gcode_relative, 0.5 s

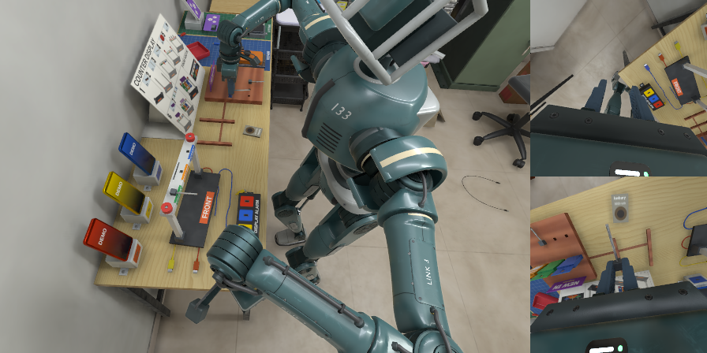R 284 -381 175, 1 0 -100, 29 96 0, 14. L 391 325 294, -1 2 -100, 37 -93 -2, 42. Base. Camera 409 456 906, -18 -51 -84, -97 24 6

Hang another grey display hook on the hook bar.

T1 G91 G1 X66.2 Y110.5 Z43.1 A0.4 B0.0 C-0.9 S0.0
